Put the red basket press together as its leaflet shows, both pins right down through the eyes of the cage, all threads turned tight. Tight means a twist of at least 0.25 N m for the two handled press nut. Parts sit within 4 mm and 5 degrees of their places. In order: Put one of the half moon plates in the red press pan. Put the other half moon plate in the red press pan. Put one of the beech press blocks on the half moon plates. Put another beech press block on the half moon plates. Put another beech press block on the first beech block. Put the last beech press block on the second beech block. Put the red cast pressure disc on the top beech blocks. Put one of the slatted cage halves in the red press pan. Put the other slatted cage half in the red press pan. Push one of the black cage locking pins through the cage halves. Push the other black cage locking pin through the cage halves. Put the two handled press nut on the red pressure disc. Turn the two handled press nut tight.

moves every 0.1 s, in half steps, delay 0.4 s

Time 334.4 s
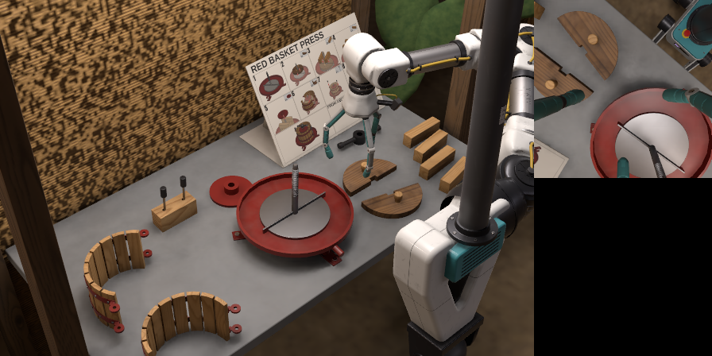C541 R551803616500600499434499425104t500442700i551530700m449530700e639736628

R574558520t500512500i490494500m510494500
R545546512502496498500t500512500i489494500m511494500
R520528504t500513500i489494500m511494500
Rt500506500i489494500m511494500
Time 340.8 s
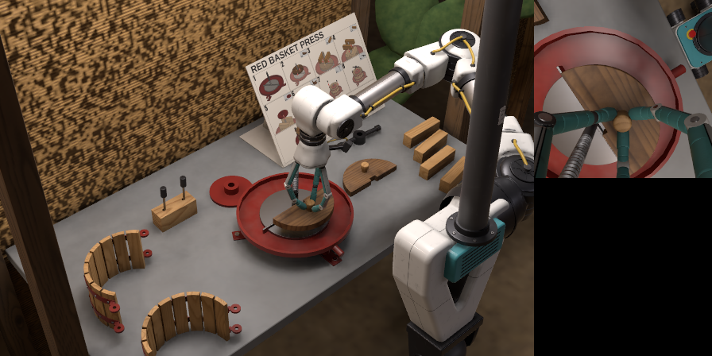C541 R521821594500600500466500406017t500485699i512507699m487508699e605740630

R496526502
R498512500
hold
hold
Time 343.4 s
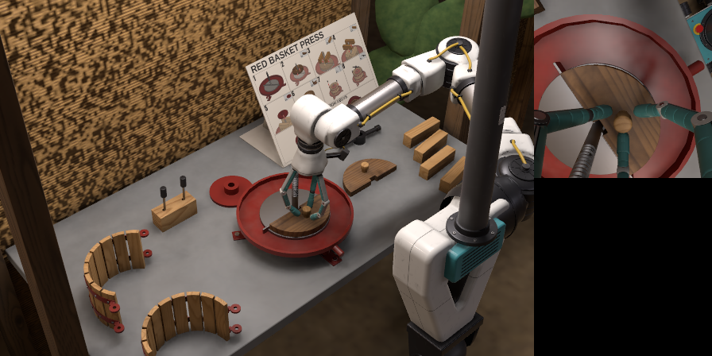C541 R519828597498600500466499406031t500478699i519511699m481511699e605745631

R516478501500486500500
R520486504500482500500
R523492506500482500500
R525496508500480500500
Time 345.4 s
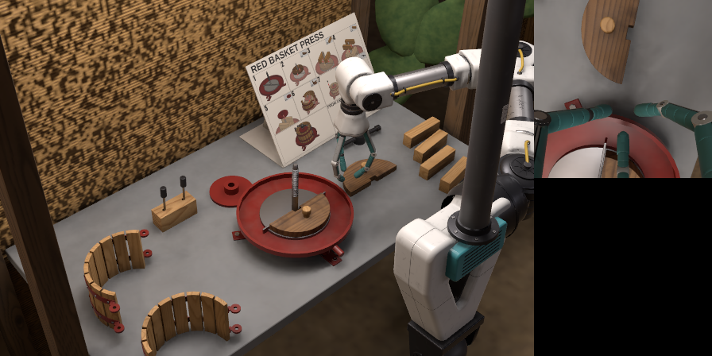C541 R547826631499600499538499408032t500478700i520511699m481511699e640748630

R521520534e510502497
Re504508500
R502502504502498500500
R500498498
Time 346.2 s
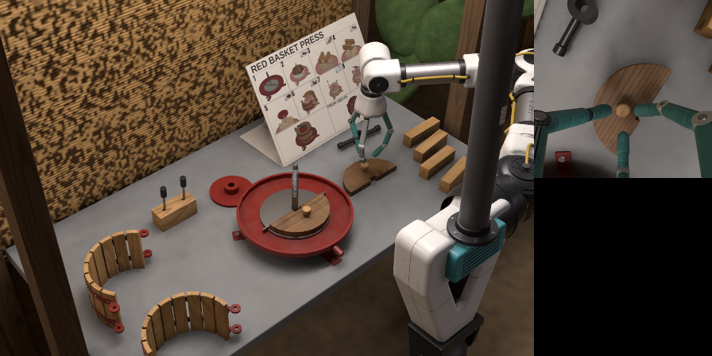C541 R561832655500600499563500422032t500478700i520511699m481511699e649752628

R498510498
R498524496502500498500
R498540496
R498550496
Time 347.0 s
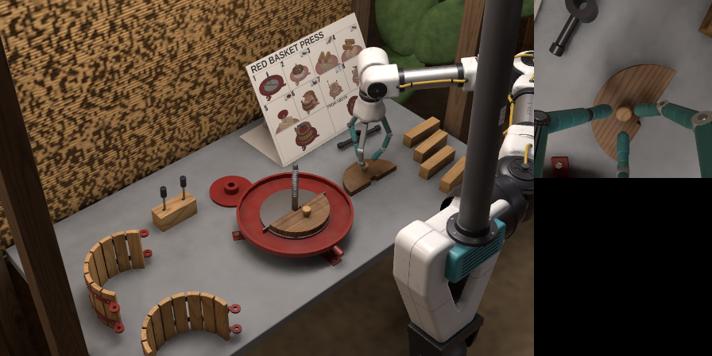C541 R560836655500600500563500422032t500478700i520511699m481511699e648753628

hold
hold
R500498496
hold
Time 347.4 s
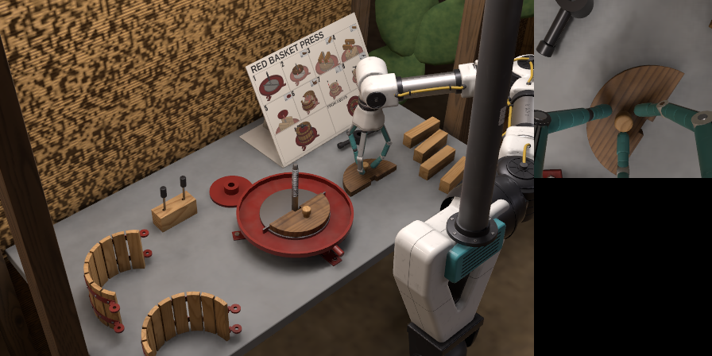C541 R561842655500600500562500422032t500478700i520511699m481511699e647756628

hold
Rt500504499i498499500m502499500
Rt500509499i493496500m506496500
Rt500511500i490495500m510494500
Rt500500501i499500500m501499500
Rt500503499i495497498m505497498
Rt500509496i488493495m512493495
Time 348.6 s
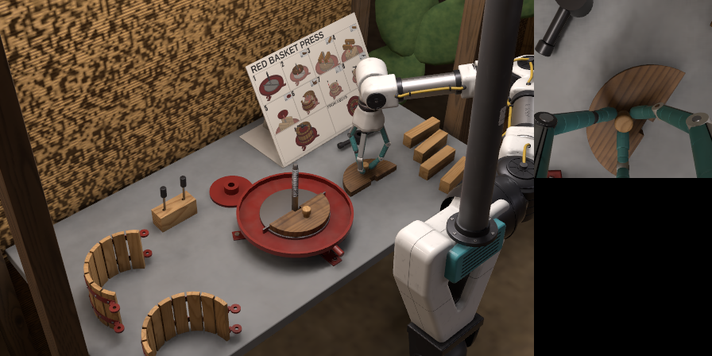C541 R560843655500600500562500422018t500486699i514508699m486508699e647756628

R454398484e468460507
R433402474500498500500
R408422456
R388450440
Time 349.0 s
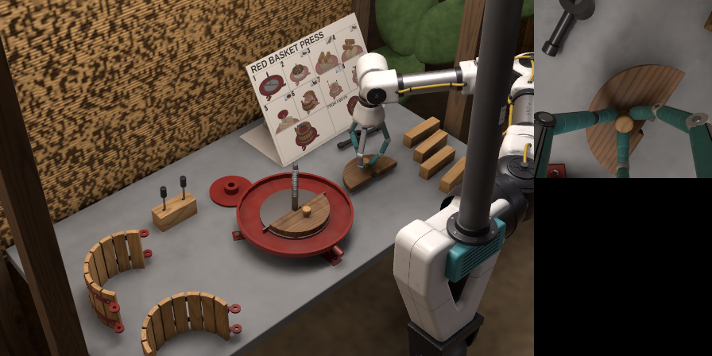C541 R560838655500600500562500422017t500486698i513508698m487507698e648754628

R371474431
R365486424e379484513
R364492418500498500500e376488507
R364496416e373486499
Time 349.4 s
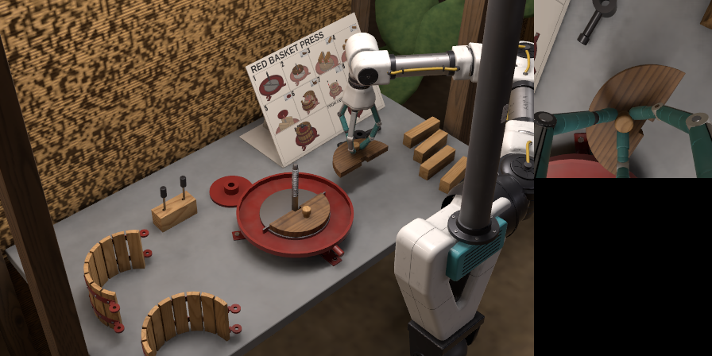C541 R551822651500600500563500422017t500486698i513508698m487507698e640747630

R368496413
R377496408
R401494406
R430494412
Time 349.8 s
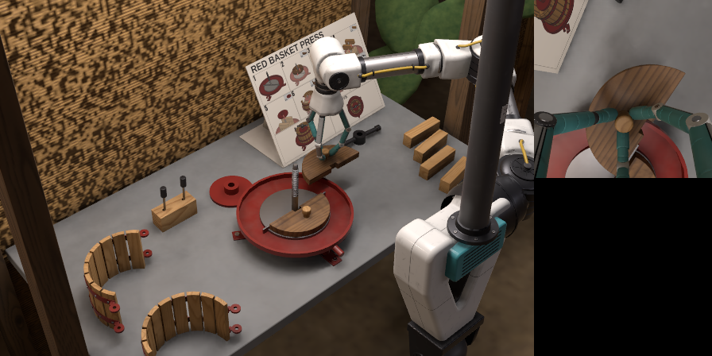C541 R529819639501600500563500423017t500486698i513508698m487507698e620744632

R460502431e459500492
R480510454e480502496
R492510475
hold
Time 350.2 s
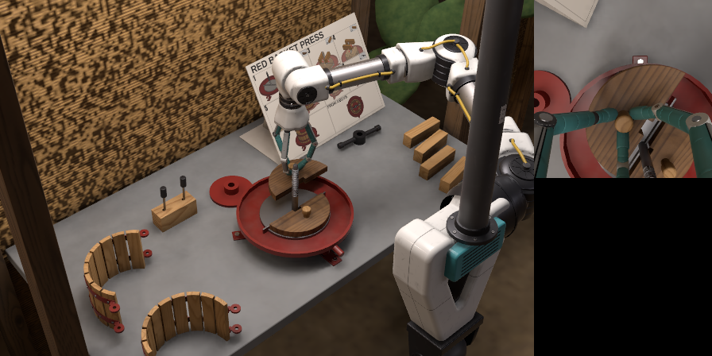C541 R508819625501600500564499423017t500486698i513508698m487507698e600743630

R499500494500498500500
hold
hold
hold
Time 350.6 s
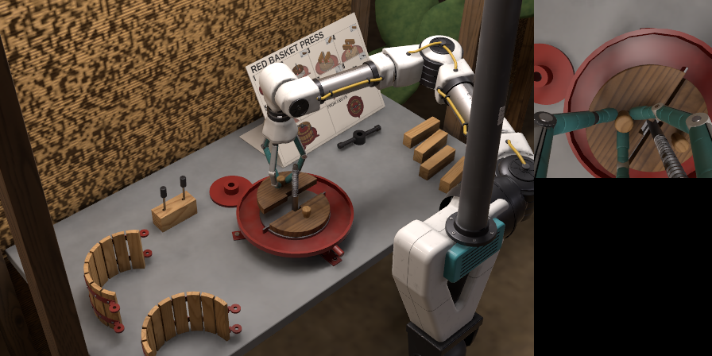C541 R503820616501600500564500423017t500486698i513508698m487507698e594743629

R505512492498500500500
R511528485496500498500
R513540485
R509540487496500498500
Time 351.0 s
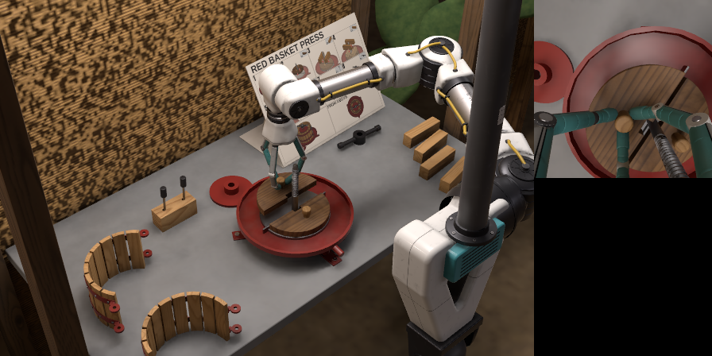C541 R503821615501600500564500423017t500486698i513508698m487507698e593743629

R505528492
hold
hold
R500498498
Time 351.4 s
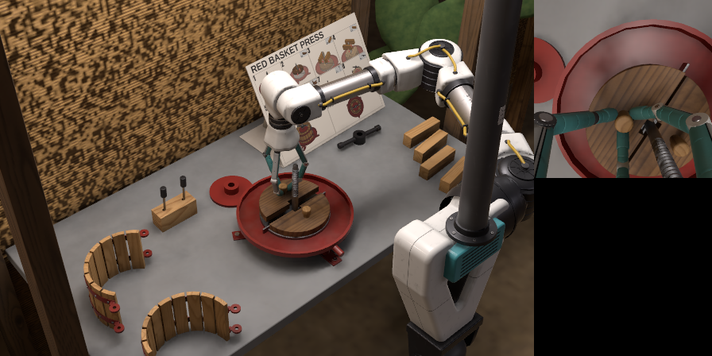C541 R505826614501600498564498423017t500486698i513508698m487507698e594745629

hold
hold
Rt500505498i492496497m508496497
Rt500499500i500499500m501500500
Ri501500500m499500500
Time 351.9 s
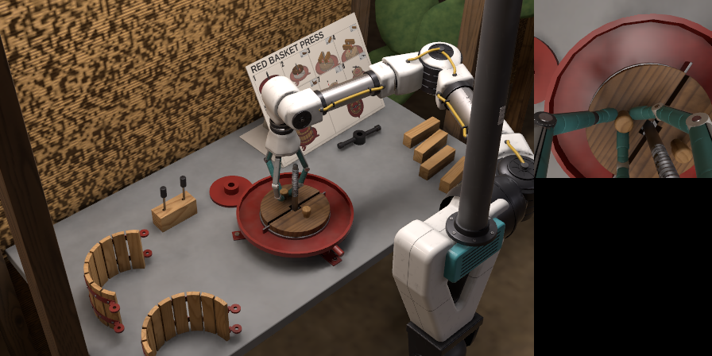C541 R505828613501600497564497424017t500486698i513508698m487507698e594748629

Rt500498500i501501500m499501500
Rt500498500i502501500m498501500
Rt500497500i502501500m498501500
Rt500491500i508504500m493504500
Rt500485501i512507501m488507501
hold
Rt500493501
hold
Rt500499500
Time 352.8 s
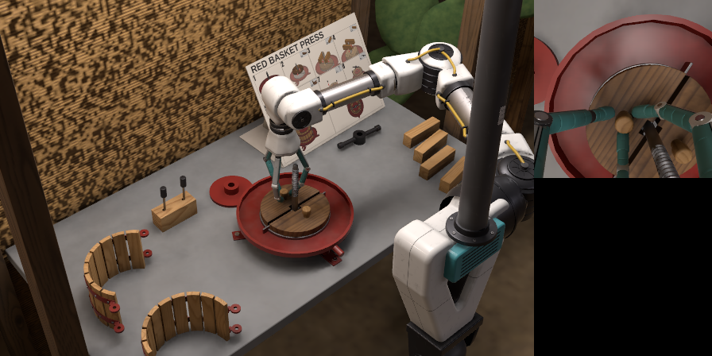C541 R505828613501600497564497423028t500480698i518510699m482510699e594748629

R500492496
R500480498
R500468498
R500460500
R501462506e502478498
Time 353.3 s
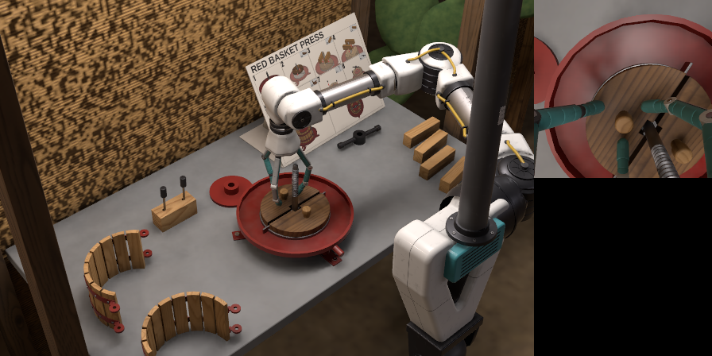C541 R505828613501600497564497424052t500468699i528516700m472516700e594748629

R501466514
R507472530
R512478545
R528486564
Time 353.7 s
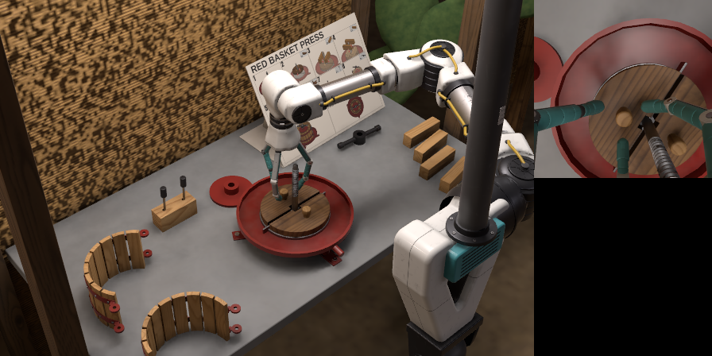C541 R505824613501600497564497424052t500467699i528516700m472516700e595746629

R549490578
R579498581e579506513
R615504570502498500500e616510514
R641510552502496500500e637508508
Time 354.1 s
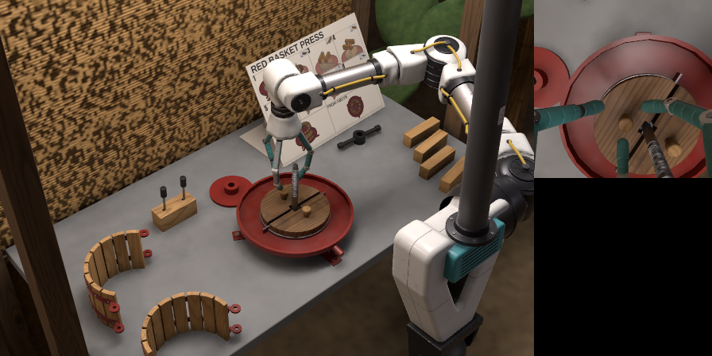C541 R506819619501600497564497424052t500467699i528516700m472516700e596743629

R658514536502494500500
R663514526502492500500
R664518520500492500500
R664518518500492500500
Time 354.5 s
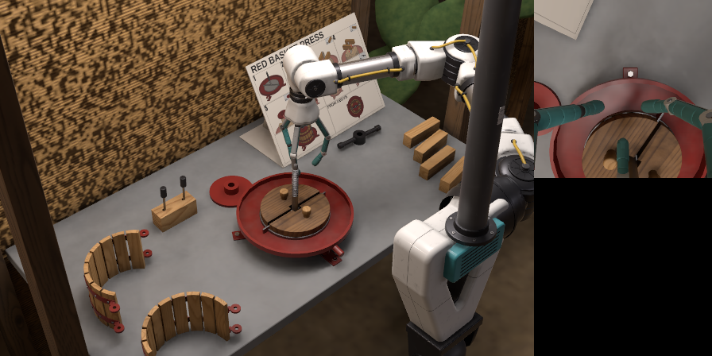C541 R520820632501600497565497424052t500467699i528516700m472516700e608744631

R662516518500492500500
R664514516502490500500
R664514518502490498500
R664516518502490498500
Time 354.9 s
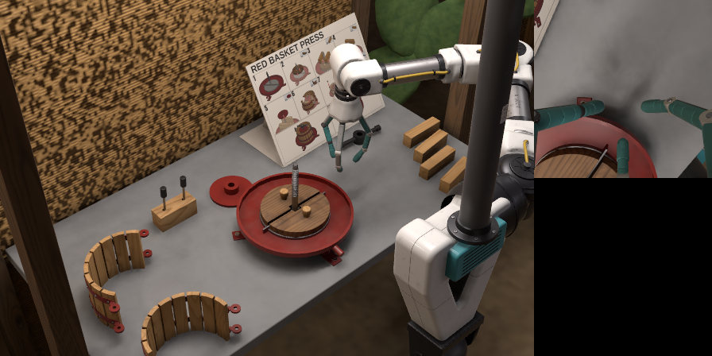C541 R547823638501600498568498427052t500467699i528516700m472516700e635747631

R664516518500492498500
R664516516502492500500
R664514516502492500500
R658512516502490500500e604524400
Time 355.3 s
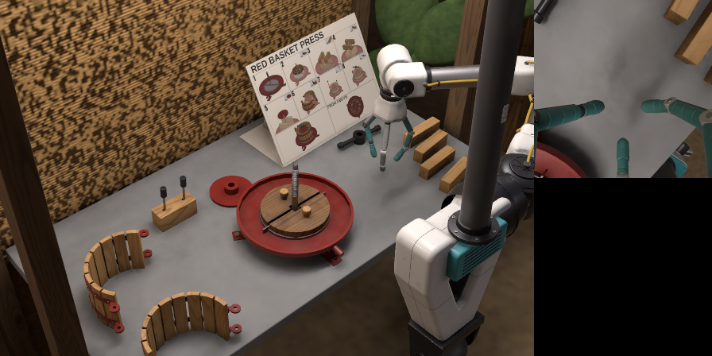C541 R575826642500600499572499430052t500467699i528516700m472516700e661751622

R646512515e586524406
R619514511500494500500
R585518509500496500500
R551516504
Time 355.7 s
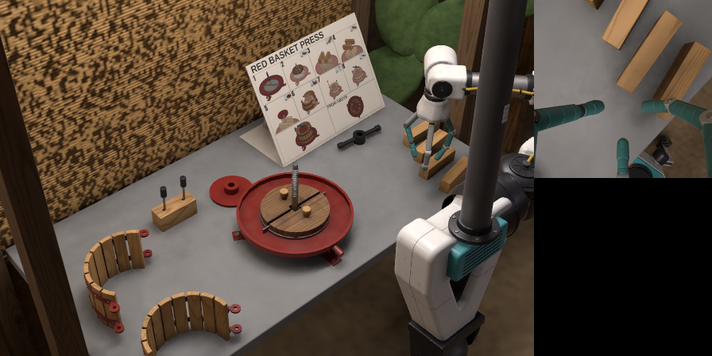C541 R602829645500600500575500434052t500467699i528516700m472516700e683755608

R522512500
hold
hold
hold
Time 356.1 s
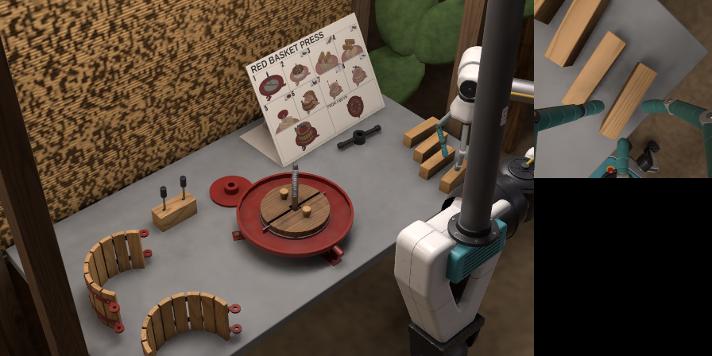C541 R621832648499600500577501437052t500467699i528516700m472516700e695758594

hold
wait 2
R500496498
hold
hold
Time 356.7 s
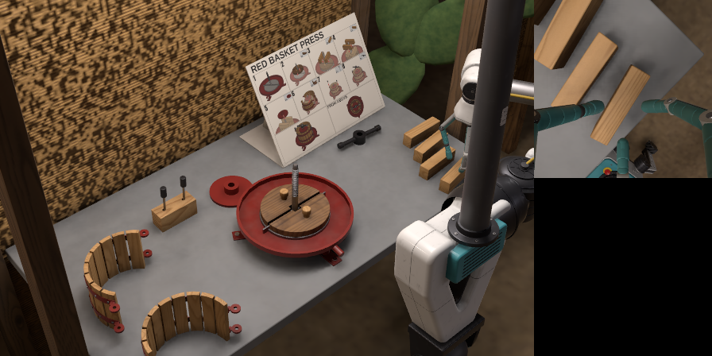C541 R623833648500600500578500437052t500467699i528516700m472516700e697758592

R498518496502500498500
R496538496
R496554496
R498552498
R500536498
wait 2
R500498496
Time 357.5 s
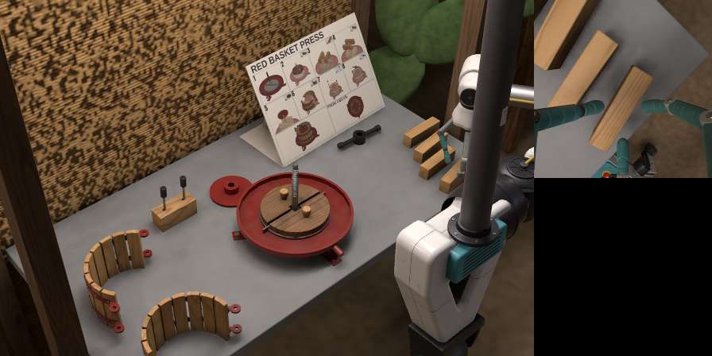C541 R623838648501600500578500437052t500467699i528516700m472516700e696758593

hold
hold
Rt500505500i495497500m505497500
Rt500511500i490494500m510494500
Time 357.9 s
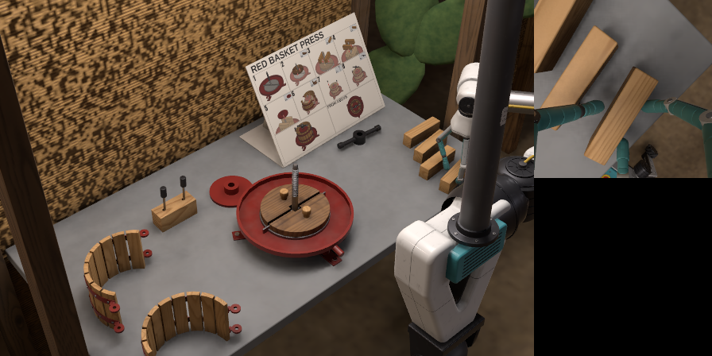C541 R623843648500600500578500437052t500467699i528516700m472516700e696758593

Rt500512500i489494500m511494500
Rt500501500i498499499m502499499
Rt500504498i497496498m503496498
Rt500506497i497494497m504494497
R495488494500502500500t500510498i495493498m506493498
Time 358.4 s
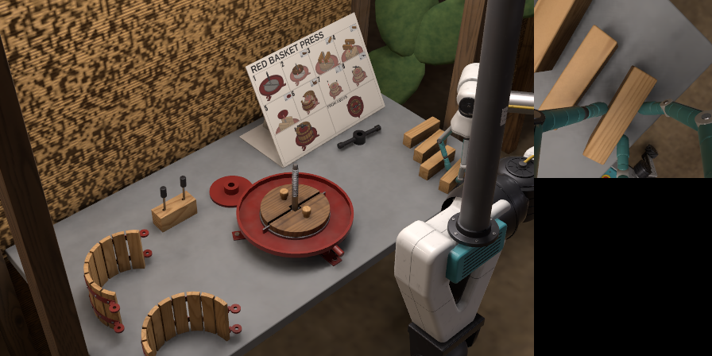C541 R623843648500600500578500437039t500473700i522513700m478513700e696758593

R491472491500506500500
R476458482500514500500t500508499m504494499
R457452470500526500500t500508498i494495498m506495498
R432454456500538500500
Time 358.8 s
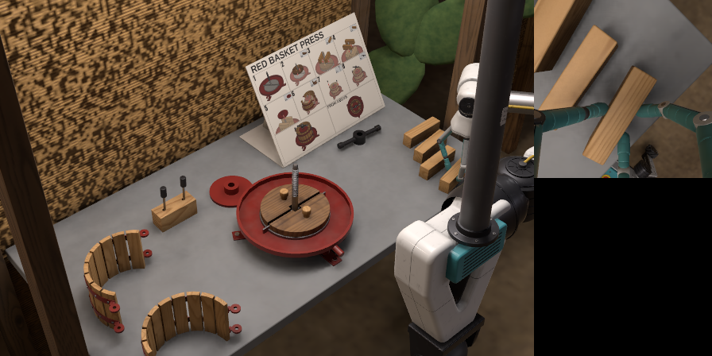C541 R623843648500600500578500437036t500473699i519512699m481512699e696758593

R411458446500550500500
R395460443500558500500
R383462444500562500500i497494499m503494499
R377464449500564500500
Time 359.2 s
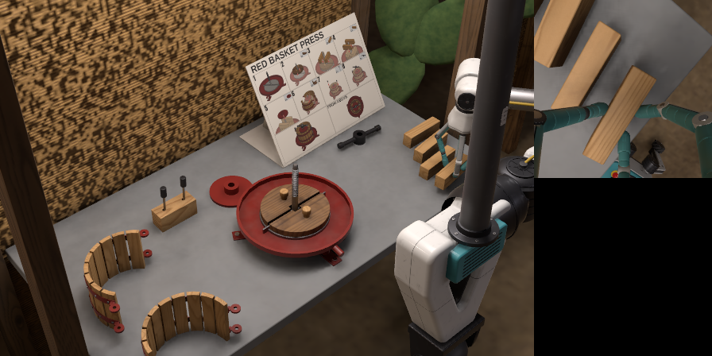C541 R619837645500600500571500430033t500473700i517512698m483512699e695758594

R371464451500564500500
R370466455500564500500e405486581
R368466456500564500500i498494499m502493499
R368466460500564500500
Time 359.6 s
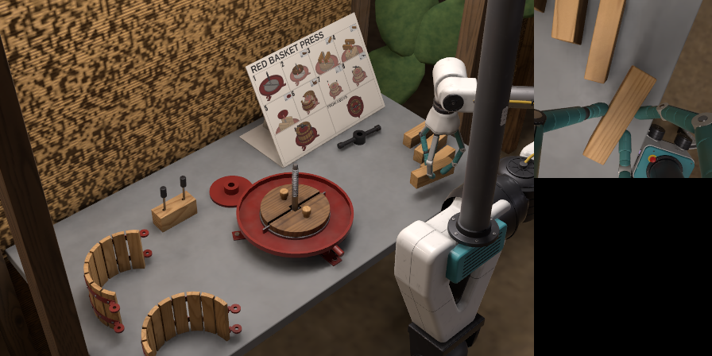C541 R601831636501600500545500411032t500473699i516512698m484512698e688758602

R368466458500562502500
R368466460500562502500
R368468458500562502500e378480551
R368470458500562502500e369474542
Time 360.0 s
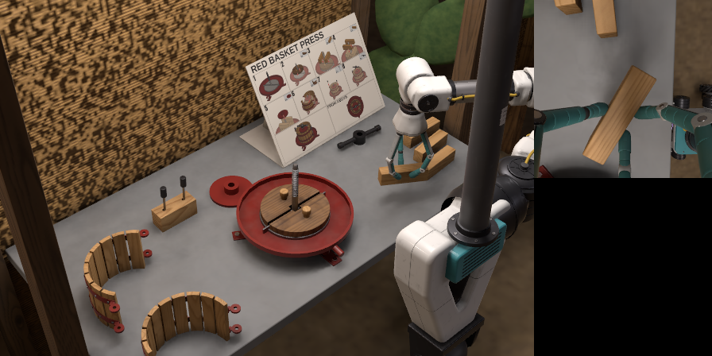C541 R580826629501600501509500400032t500473699i516512698m484512699e672756616

R366472458500562500500e371474536
R366470458500560502500i499494499m502494498e370476526
R366470458500560502500e369478518
R372470461500556502500e376480509
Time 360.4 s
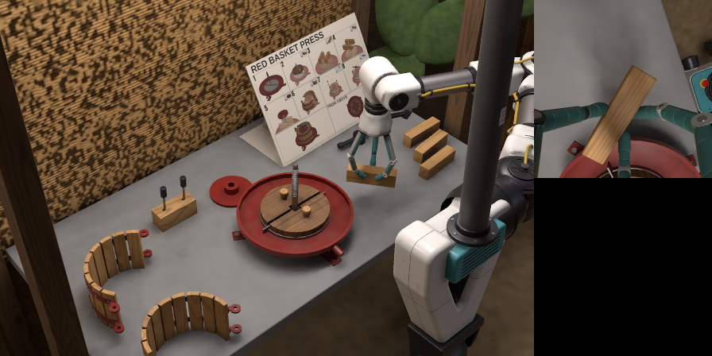C541 R558821622501600500474501404032t500473699i516512698m484511699e651753627

R384472462500552502500e388482502
R407482468500540500500i499494499m501494499e411486498
R436496478500528500500
R463504485500516500500
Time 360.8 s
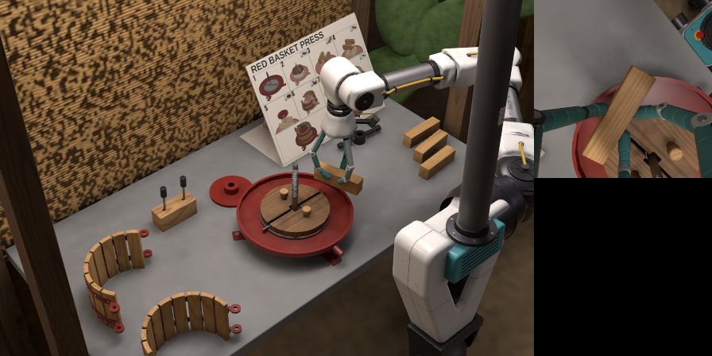C541 R535816616501600500442500418032t500473699i517511698m484511698e627748632

R483506491500508502500
hold
hold
hold
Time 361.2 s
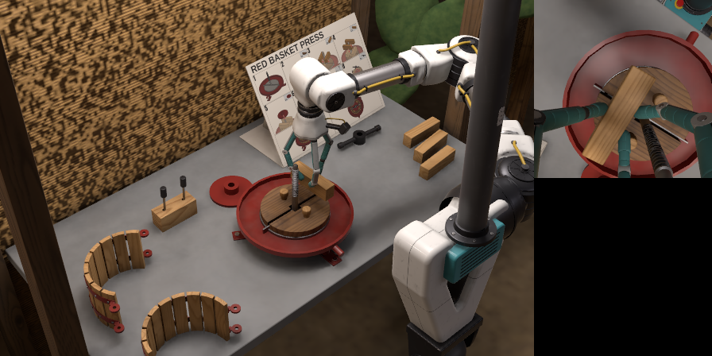C541 R520814611501600500425501433032t500473699i517511698m484511698e609745632

R498508496502500500500
R498520496502502500500
R495534494
R496540496502502500500i500494499m500493499
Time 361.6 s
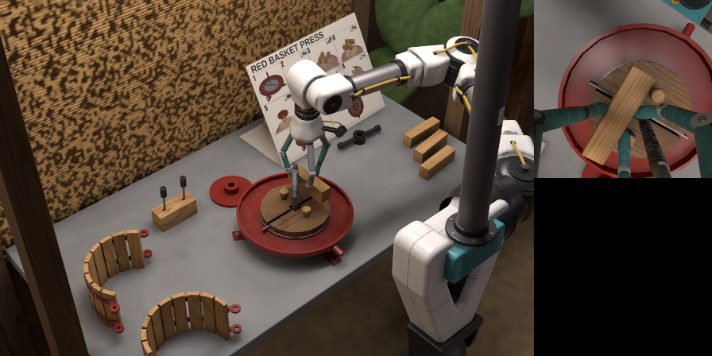C541 R519815610500600500424500435032t500473699i517511698m484511698e608745632

R498538496
R498530496
R500516496502500502500
hold
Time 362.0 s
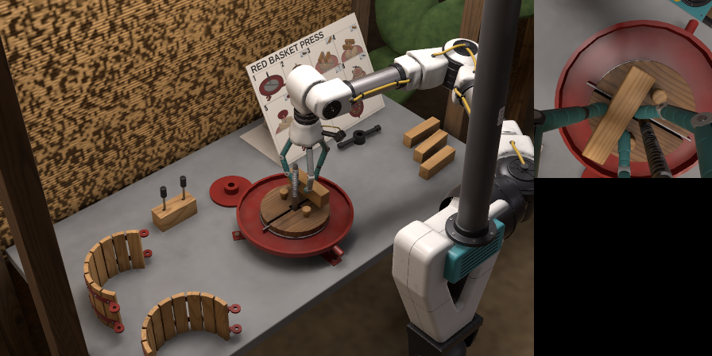C541 R518819610501600500423501436032t500473699i517511698m484511698e607747632

hold
hold
hold
hold
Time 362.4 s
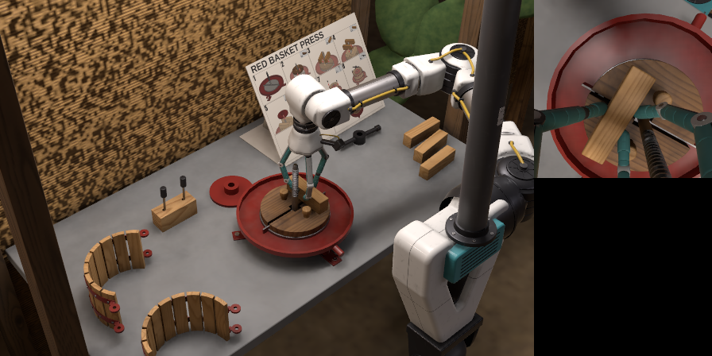C541 R518824610500600501423501436032t500472700i517511698m483511698e607750632

R500500498t500505499i500497500m500497500
Rt500499500i500500501m501500500
Ri501500500m499500500
Rt500498500i502500500m498500500
Rt500498500i503501500m497501500
Rt500497500i503501500m497501500
